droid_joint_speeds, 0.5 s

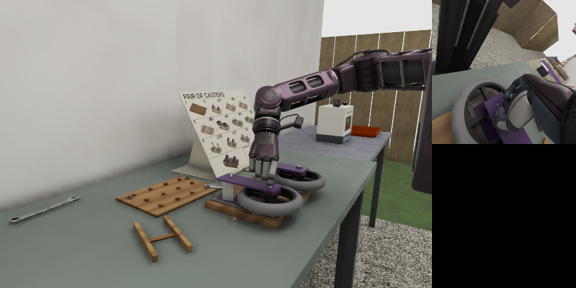R joints 92 36 -108 96 128 -64 -83, 418 -56 80, 0 0 -100, -62 78 0, 11, tips 15 23 91, 15 56 91, 5 36 62, -9 34 55, -18 33 50. Torso joints 642. Base. Camera 18 457 307, 73 -65 -21, -66 -75 1

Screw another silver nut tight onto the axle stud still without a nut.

[0.30, -0.49, -0.49, -0.31, 0.31, -0.45, -1.21, 0.86, 0.000, 0.000, 0.000, 0.000, 0.000, 0.000, 0.000, 0.000, 0.000, 0.000, 0.000, 0.000, 0.000, 0.000, 0.000, -0.006, 0.000, 0.000, 0.000]
